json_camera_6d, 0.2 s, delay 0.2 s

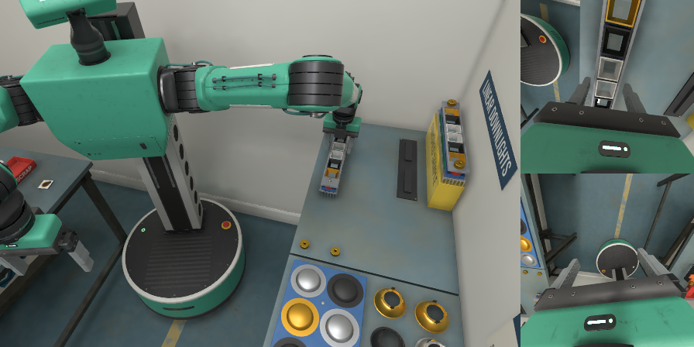R -369 164 592, 6 69 72, -100 6 2, 110. L 263 -88 1120, 5 69 72, 95 19 -25, 62. Base. Camera 1633, -6 -69 -72
{"right": {"position": [-0.369, 0.164, 0.592], "rotation": [0.030, 0.722, -0.691, -0.998, 0.061, 0.020], "gripper": 0.110}, "left": {"position": [0.263, -0.088, 1.120], "rotation": [0.311, -0.699, 0.644, 0.949, 0.190, -0.252], "gripper": 0.062}, "base": [0.000, 0.000, 0.000]}

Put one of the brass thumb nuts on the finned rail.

{"right": {"position": [-0.369, 0.165, 0.592], "rotation": [0.030, 0.723, -0.691, -0.998, 0.061, 0.020], "gripper": 0.110}, "left": {"position": [0.230, -0.046, 1.054], "rotation": [0.150, -0.722, 0.675, 0.987, 0.068, -0.146], "gripper": 0.039}, "base": [0.000, 0.000, 0.000]}
